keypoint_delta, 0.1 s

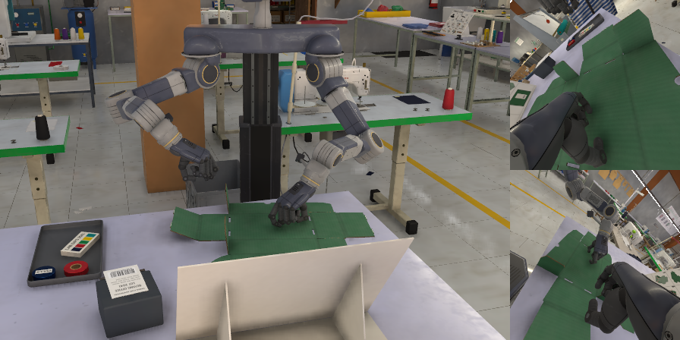R -153 594 1427, 9 100 -1, 99 -9 -5, 11, tips 17 29 106, 18 66 108, 7 43 74, -10 40 66, -21 39 60. L 100 733 1430, 0 100 -1, 89 0 46, 31, tips 15 -16 107, 16 -79 108, 6 -44 75, -10 -40 66, -21 -39 60. Base. Camera 732, 0 36 93, 100 0 0

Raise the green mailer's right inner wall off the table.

R500501498496500501505499501t500500500i500500500m500500500r500500500l500500499 L501513499503499504495500500t498501502i500499501m500500500r499500500l500500500 B500500500
